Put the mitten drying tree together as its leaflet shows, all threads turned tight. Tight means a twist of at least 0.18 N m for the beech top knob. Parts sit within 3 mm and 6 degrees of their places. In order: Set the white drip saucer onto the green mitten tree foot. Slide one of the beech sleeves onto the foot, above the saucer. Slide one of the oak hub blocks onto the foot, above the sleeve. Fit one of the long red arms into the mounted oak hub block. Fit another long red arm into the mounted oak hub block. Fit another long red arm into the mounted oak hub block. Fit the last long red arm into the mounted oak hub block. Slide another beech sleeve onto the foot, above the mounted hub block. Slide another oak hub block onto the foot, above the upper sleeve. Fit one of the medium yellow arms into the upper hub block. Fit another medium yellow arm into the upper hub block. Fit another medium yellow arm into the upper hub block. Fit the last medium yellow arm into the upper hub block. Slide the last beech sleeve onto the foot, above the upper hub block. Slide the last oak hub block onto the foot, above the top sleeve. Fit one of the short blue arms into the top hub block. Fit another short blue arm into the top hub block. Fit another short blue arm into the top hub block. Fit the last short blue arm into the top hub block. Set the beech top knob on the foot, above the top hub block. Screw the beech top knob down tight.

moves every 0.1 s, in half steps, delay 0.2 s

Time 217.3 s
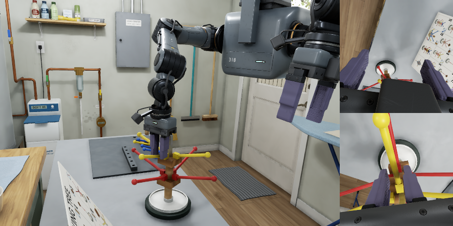C514 R496582440500600501421499561026e498486508 L567534371484599499416486448094e644456403

R479450527499540498500
R485476565497564499500
R490498587496574500500e420488589
R491508591496576500500e427494594
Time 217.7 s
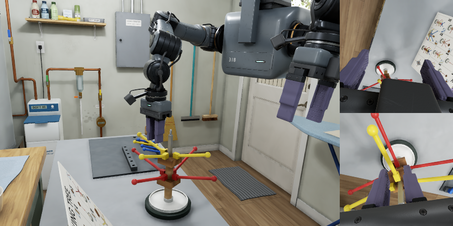C514 R492573448500600498447501585032e490481516 L567534371484599499416486448094e644456403

R494514592496576500500e437508592
R492518593496578500500e448510587
R491520591496578500500e460502580
R492524593496576502500e465508580
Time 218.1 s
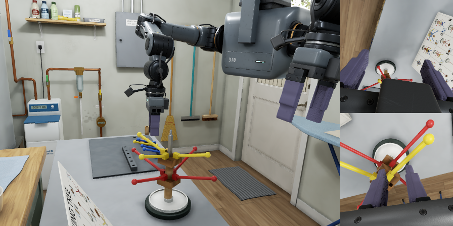C514 R490576468498600495503505600032e476481536 L567534371484599499416486448094e644456403

R490526593498576501500e470518578
R490528593498578501500e476524576
R490530593499576503500e482526571
R492534593500576504500e486524565
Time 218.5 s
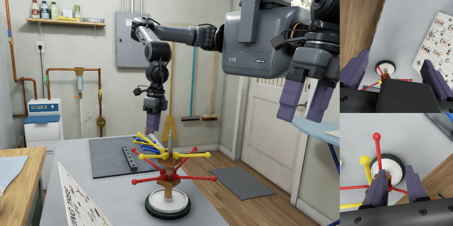C514 R488581486494600495551508585032e470485554 L567534371484599500416486447094e644456403

R490534593500576504500e488526564
R490534593498576505500e493522566
R492538597500578504500
R493536595502578504500
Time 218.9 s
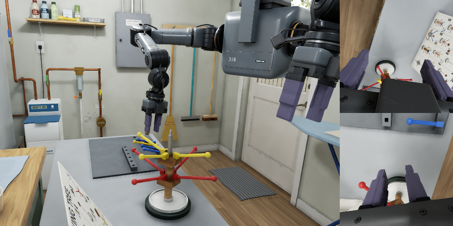C514 R486589507488599499590511543032e467490569 L567534371484599499416486447094e644456403

R493536595502576504500
R493536596502576504500
R492536597503576503500e509516561
R493536595503576503500e512514563
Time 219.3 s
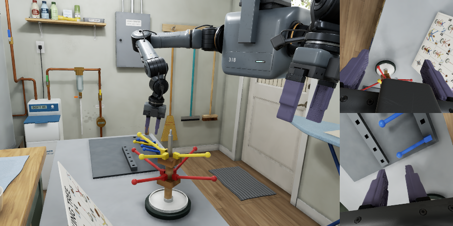C514 R484597528487599507598514486032e468496583 L567534371484599499416486448094e644456403

R494536594503576503500e514512564
R495536596503576503500
R495536596505576502500
R496538593504574500500
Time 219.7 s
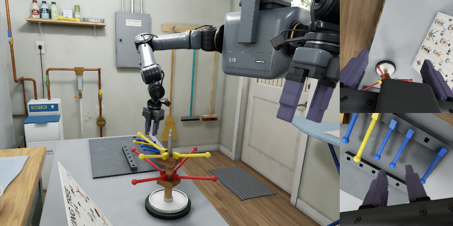C514 R483606552493598517568517429032e471499598 L567534371484599499416486448094e644456403

R495544580504566500500
R496548567503554501500
R499546539503532501500
R499540518502514499500
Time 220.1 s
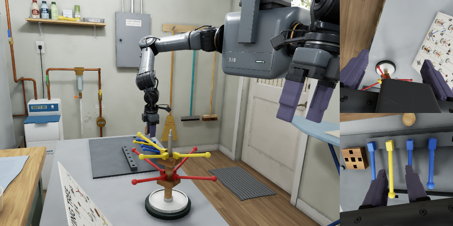C514 R482616569501598521530520407032e476501610 L567534371484599499416486448094e644456403

R499524503500504500500
hold
hold
hold
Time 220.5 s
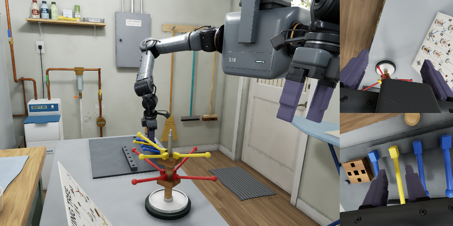C514 R482620570502598522527520406032e476504610 L567534371484599499416486447094e644456403

R501514502
R501528506
R503534507
R501534508
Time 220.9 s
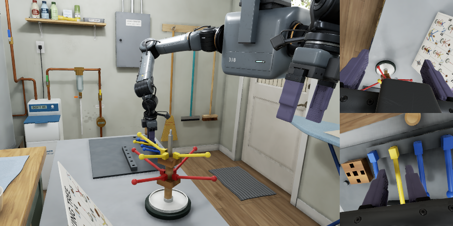C514 R482623570502598522527520406032e476505609 L567534371484599499416486448094e644456403

R501530506
R500524504
R499514503
hold
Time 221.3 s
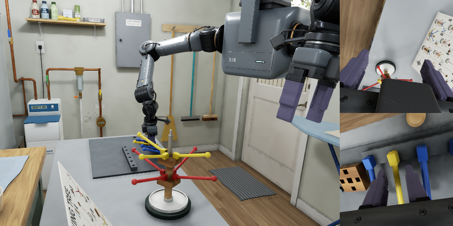C514 R482630572502598522527520406032e476508607 L567534371484599499416486448094e644456403

hold
R500500500500502500468
hold
hold
hold
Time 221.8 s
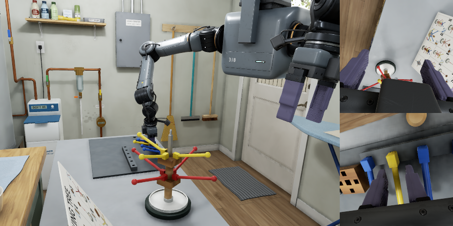C514 R482631572502598522526520406032e476508607 L567534371484599499416486448094e644456403

hold
hold
hold
hold
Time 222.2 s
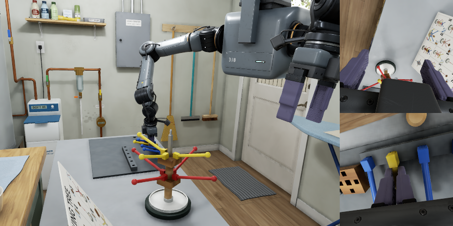C514 R482631572502598522526520406008e476508607 L567534371484599499416486448094e644456403

R500486500
R497474499
R497468499
R497466499
R496454495500496500500
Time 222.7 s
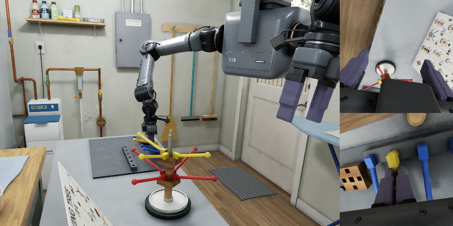C514 R482626572502598522526520406008e476506609 L567534371484599499416486448094e644456403

R499440487500488500500
R506438463500462500500e490478487
R515442435500434500500e477484456
R522452419499418503500e473494438
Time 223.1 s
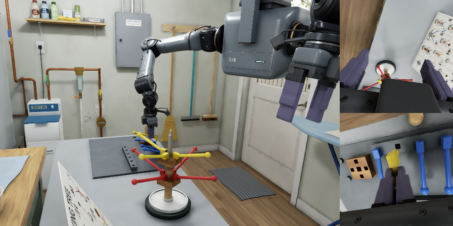C514 R482614568499598521539520410008e476501611 L567535371484599500416486448094e644456403

R525462415499412503500e474498429
R526466413498412501500
R525466411498412501500
R528466412498410501500e483486425
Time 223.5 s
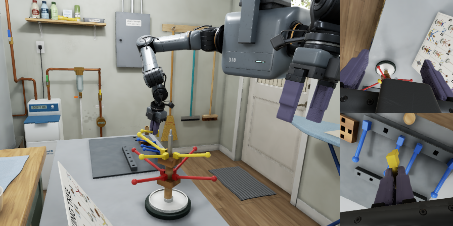C514 R487604549485598515585520452008e471500597 L567534371484599499416486448094e644456403

R527466410498412501500e482466418
R527464410497412499500e492468430
R529464411499412498500e494476441
R531466410499410498500e498482449
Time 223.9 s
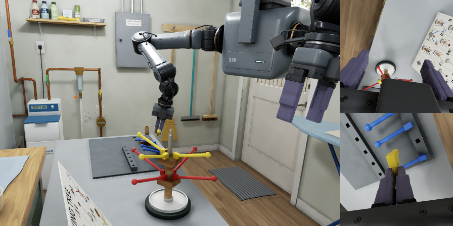C514 R493597529480598501597520517008e467495580 L567534371484599499416486448094e644456403

R531466410497410499500e499480457
R532464412497412499500e501480461 Le500500500
R532464412499412498500e503480462 Le500500500
R533464410498410496500e502478458
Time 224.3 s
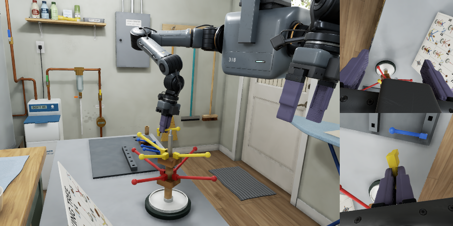C514 R500589510484598487564520574008e467491569 L567535371484599499416486447094e644456403

R535466413498410496500e505478456
R535466415499410498500e508476449
R535466415499410498500e512476442
R534464416499410498500e517474438
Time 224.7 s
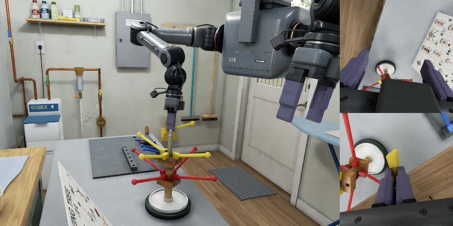C514 R508581491498598481503519598008e468486558 L567534371484599499416486447094e644456403

R533466419501412497500e520472435
R527474421501418497500e525476431
R520488426499428498500e529484431
R507508445499454498500
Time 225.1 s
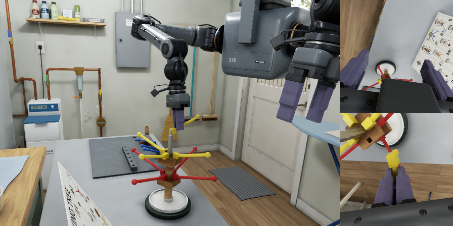C514 R515574472512598485442519579008e473480543 L567534371484599499416486448094e644456403

R494522466500478500500
R494518485
R498506496
hold
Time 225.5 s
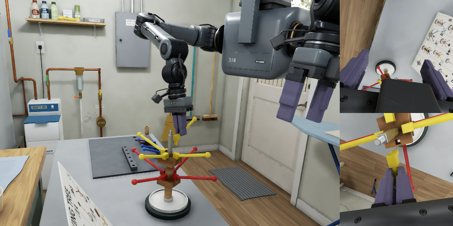C514 R515577464515598488426519564008e477481535 L567534371484599499416486448094e644456403

hold
R496516495
R492530492500498500500
R493532494
R494526496
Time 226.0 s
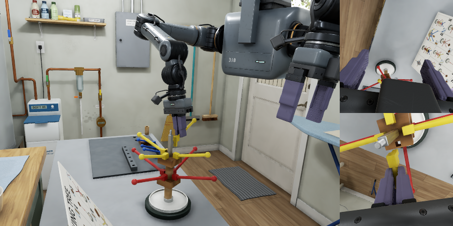C514 R514581463515598488426520564008e477483534 L567534371484599499416486448094e644456403

R497520497
R499516498
R500508500
hold
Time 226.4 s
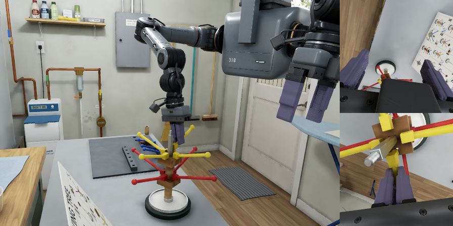C514 R513585462515598488426519564008e478486533 L567534371484599499416486448094e644456403

R500500500
hold
R500502500
R500506500
R501514502
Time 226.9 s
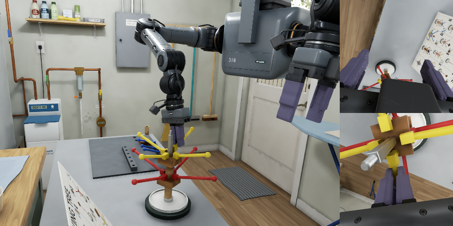C514 R513586462515598488426519564008e478486533 L567534371484599499416486448094e644456403

R501516502
R500516500500500500518
hold
hold
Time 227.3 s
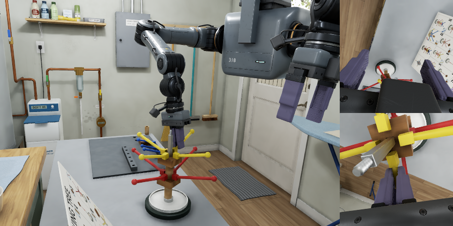C514 R514589463515598488426519564008e478488533 L567534371484599499416486448094e644456403

R500502500
hold
hold
hold
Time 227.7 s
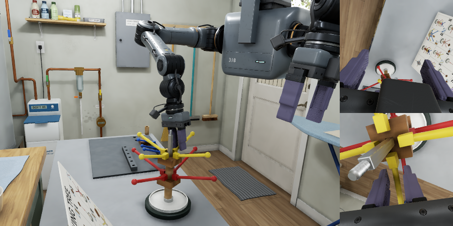C514 R514589463515598488426519564026e478488533 L567534371484599499416486448094e644456403

hold
R497480503
R498458510
R502438525500504500500
R508434540499510503520
R495456554498524505500e481468552
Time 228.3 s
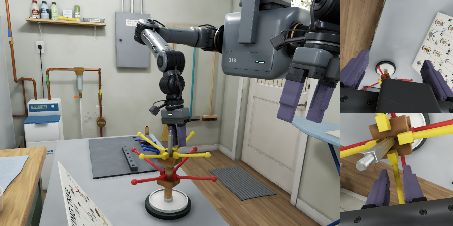C514 R513583464515598488426519564026e476483536 L567534371484599499416486448094e644456403

R480488559495540509500
R470506561495546513500
R469514559497548512500
R468514557497548512500
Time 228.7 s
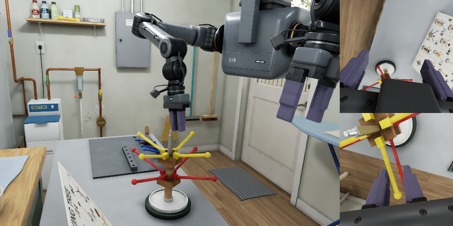C514 R510576478504598481444517581043e471480548 L567534371484599500416486448094e644456403

R466516558497548514500
R466516558499548513500
R467514560501548513500e498500510
R466514563502548514500e500498500
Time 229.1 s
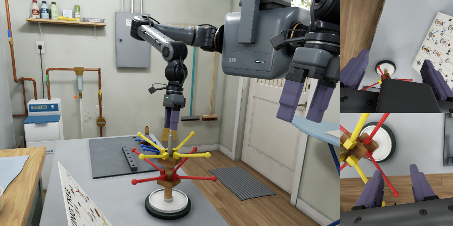C514 R504579489489597480472516595046e469482556 L567534371484599499416486448094e644456403

R465514561504548514500e502496495
R468514564506548513500e506484484
R467512564506548515500e509478475
R468512562506548515500e512474467
